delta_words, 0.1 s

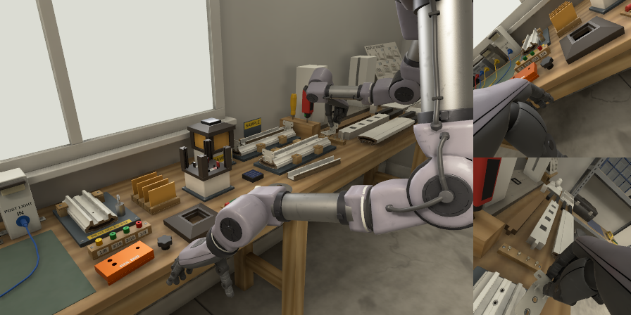R 386 408 1347, 1 100 -1, 82 0 57, 0, tips 15 41 125, 21 55 125, 5 52 125, -12 42 56, -28 39 51. L -84 519 572, 0 100 0, 85 0 -53, 96, tips 15 12 123, 26 -105 124, 5 -106 125, -16 -106 122, -40 -102 103. Base. Camera 1264, -1 37 93, 100 4 0

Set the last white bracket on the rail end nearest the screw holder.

R left 23 down 1 away 37 ccw 6t501513496i500493497m500494497r500499501l500500500 L right 0 B500500500
